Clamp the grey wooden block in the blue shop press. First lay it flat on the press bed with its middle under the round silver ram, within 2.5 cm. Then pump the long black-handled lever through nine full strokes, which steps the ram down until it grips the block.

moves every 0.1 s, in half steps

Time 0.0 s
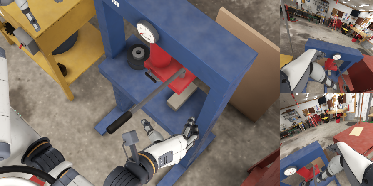C568 R515715319501560580600500500096t515488623i521606624m504606625r487607622l472604602e479752265 L432718405569560460452497412096t515512623i521394624m504394625r487393622l472396602e350740428

hold
R500502500 L500502500
R500510500e500510500 L500510500e500510500
R500520500e500520500 L500518500e500520500
R500528500e500528500 L500528500e500528500
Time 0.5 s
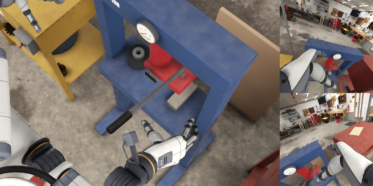C568 R515717319501560580600500499096t515488623i521606624m504606625r487607622l472604602e479754265 L432720405569560460452497412096t515512623i521394624m504394625r487393622l472396602e350742428

R500534500e500534500 L500536500e500534500
R500542500e501542498 L500542500e497542501
R500548500e501548496 L500546500e497544501
R500546500e501546498 L500546500e497544501
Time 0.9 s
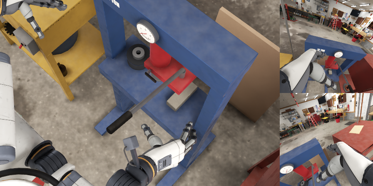C568 R515726319501560580600500499096t515488623i521606624m504606625r487607622l472604602e479763264 L432729405569560460452497412096t515512623i521394624m504394625r487393622l472396602e350751428

R500540500e500540500 L500542500e500542500
R500540500e500538500 L500540500e500540500
R500540500e500540500 L500540500e500540500
R500542500e500542500 L500542500e500542500
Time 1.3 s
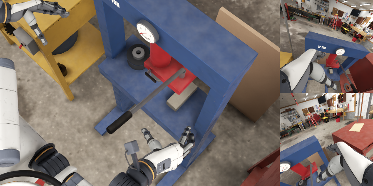C568 R515736319501560580600500499096t515488623i521606624m504606625r487607622l472604602e479772264 L432739405569560460452497412096t515512623i521394624m504394625r487393622l472396602e349760428

R500542500e500542500 L500542500e500542500
R500540500e500540500 L500540500e502540501
R500538500e500538500 L500538500e500538500
R500536500e499536502 L500534500e501536498
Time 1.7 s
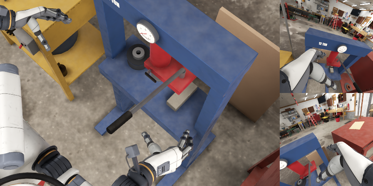C568 R515744319501560580600500499096t515488623i521606624m504606625r487607622l472604602e479781264 L432748405569560460452497412096t515512623i521394624m504394625r487393622l472396602e349769428

R500540500e500540500 L500540500e501540498
R500542500e500542500 L500542500e500542500
R500542500e500542500 L500544500e500542500
R500542500e500542500 L500542500e500542500
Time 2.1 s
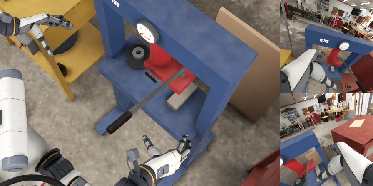C568 R515753319501560580600500499096t515488623i521606624m504606625r487607622l472604602e479791264 L432756405569560460452497412096t515512623i521394624m504394625r487393622l472396602e349778428

R500542500e500542500 L500542500e500542500
R500540500e500540500 L500540500e502542501
R500538500e499538502 L500538500e502540501
R500538500e500540500 L500540500e500540500
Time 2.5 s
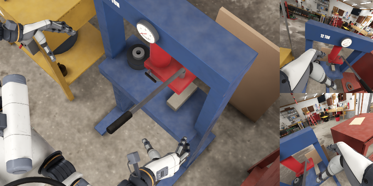C568 R515762319501560580600500499096t515488623i521606624m504606625r487607622l472604602e479800264 L432765405569560460452497412096t515512623i521394624m504394625r487393622l472396602e350787428

R500542500e500542500 L500542500e500540500
R500540500e500540500 L500540500e500540500
R500540500e500540500 L500538500e500540500
R500540500e500540500 L500538500e500540500
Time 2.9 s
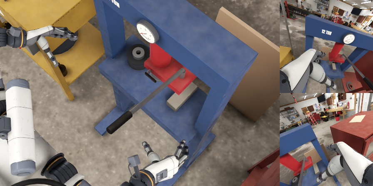C568 R515772319501560580600500499096t515488623i521606624m504606625r487607622l472604602e479809264 L432775405569560460452497412096t515512623i521394624m504394625r487393622l472396602e349797428

R500534500e501534503 L500534500e503536499
R500524500e500526506 L500526500e503530497
R500514500e499514504 L500514500e503518497
hold
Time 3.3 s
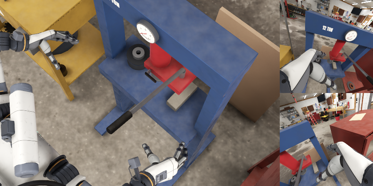C568 R515777319501560580600500499096t515488623i521606624m504606625r487607622l472604602e479814265 L432781405569560460452497412096t515512623i521394624m504394625r487393622l472396602e350803428

R500502500 L500502500
hold
hold
hold
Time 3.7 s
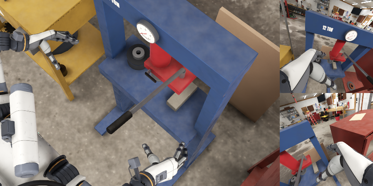C568 R515778319501560580600500499096t515488623i521606624m504606625r487607622l472604602e479815265 L432781405569560460452497412096t515512623i521394624m504394625r487393622l472396602e350803428

R501506503499496497500t500505501i500495501m500495500r500495500l500497502
R504510508498492495500
R507520515494486492500t500505501i500494501m500495500r500495500l500497502
R508528520492478487500t500503501i500499500m500499500r500496500l500497502
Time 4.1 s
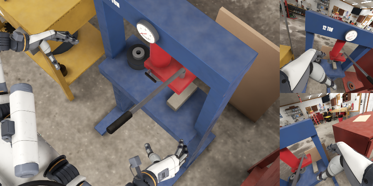C568 R516781321497563578600495508092t515493624i521599626m504601625r488601622l472601604e479816265 L432781405569560460452497412096t515512623i521394624m504394625r487393622l472396602e350803428

R510534525491474484500t500510502i500495501m500498500
R512536527489472483500t500502500i500499500m500497500
R511540529488472481500t500508501i500496501
R509542529489472482500t500516501i500492501m500495500
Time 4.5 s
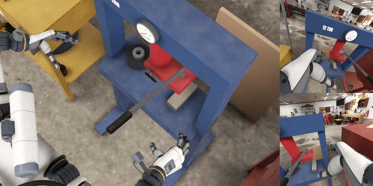C568 R518789327490570571594483530082t515501626i521596626m504598625r488599622l472599605e480821264 L432781405569560460452497412096t515512623i521394624m504394625r487393622l472396602e350803428

R507546530488472481500t500496499i500501499m500499500
R507548530488472479500i500504499m500501500
R506550532488472479500t500488498
R504552531488474479500
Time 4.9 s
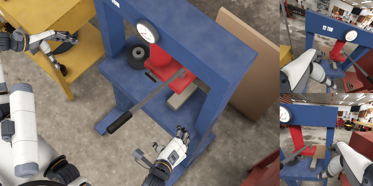C568 R520801333487578561582473551087t515496624i521598626m504598625r488599622l472599605e480825263 L432781405569560460452497412096t515512623i521394624m504394625r487393622l472396602e350803428

R502552530488474479500
R502554530488474481500
R503556528488474481500
R500558530488472479500
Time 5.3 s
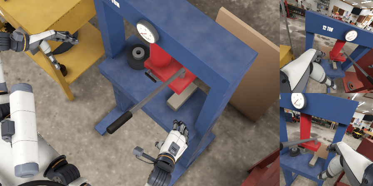C568 R520813339489585551565468569088t515495624i521598626m504598625r488599622l472599605e480828262 L432781405569560460452497412096t515512623i521394624m504394625r487393622l472396602e350803428

R498560529488472479500
R498560529488474479500
R498562531488472479500
R498562529490472480500
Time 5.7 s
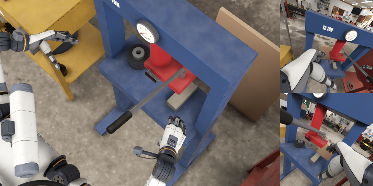C568 R520827346493591541543466584088t515495624i521598626m504598625r488599622l472599605e480829263 L432781405569560460452497412096t515512623i521394624m504394625r487393622l472396602e350803428

R496564528490472480500
R496564528490472480500
R496562530492472480500
R496564530492472480500
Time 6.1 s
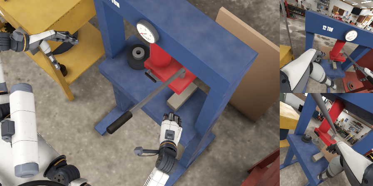C568 R519841352499594533519468593088t515495624i521598626m504598625r488599622l472599605e481830264 L432781405569560460452497412096t515512623i521394624m504394625r487393622l472396602e350803428

R496566530493472478500
R496564530495472479500
R498562531495472479500
R500564532495472477500
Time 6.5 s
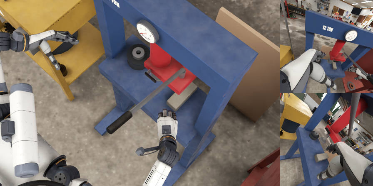C568 R519855359508595529493472596088t515495624i521598626m504598625r488599622l472599605e484830267 L432781405569560460452497412096t515512623i521394624m504394625r487393622l472396602e350803428

R502562532497472478500
R501560534499472478500
R502560537500472477500e516496533
R506560538500472477500
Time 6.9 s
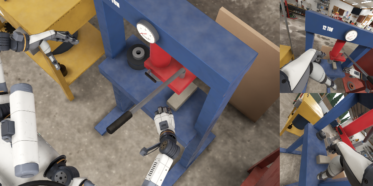C568 R520869366518594530468477592088t515495624i521598626m504598625r488599622l472599605e487830273 L432781405569560460452497412096t515512623i521394624m504394625r487393622l472396602e350803428

R509558541500474475500
R508558545502474475500
R509556548502474475500
R512556551503476473500
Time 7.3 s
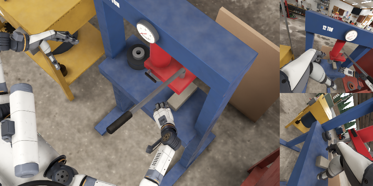C568 R523882377529589535447485583088t515495624i521598626m504598625r488599622l472599605e491832283 L432781405569560460452497412096t515512623i521394624m504394625r487393622l472396602e350803428

R514558558503476473500
R514556562503476473500
R513552562503478473500
R510546556502480475500
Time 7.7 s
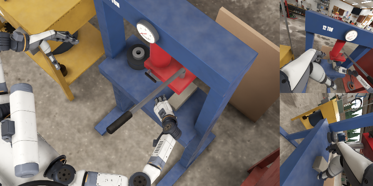C568 R527894390539582542431496573088t515495624i521598626m504598625r488599622l472599605e494838297 L432781405569560460452497412096t515512623i521394624m504394625r487393622l472396602e350803428

R507534541501486484500e501514547
R504520525501492490500
R503508510
hold
